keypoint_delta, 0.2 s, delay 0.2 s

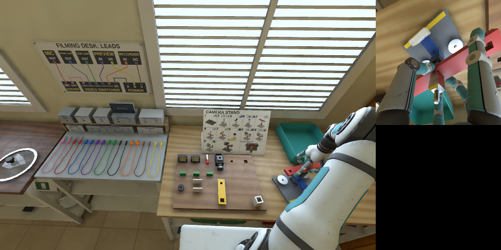R 620 761 451, 1 100 0, -26 0 97, 33, tips 0 -25 145, 95 -31 143, 13 20 145, -14 20 145, -89 -29 145. Base. Camera 1720, 0 71 70, 100 0 0

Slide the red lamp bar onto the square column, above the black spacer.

R500530500496500515504499486t500528483i505499497m495476487r504477488l500500500 B500500500
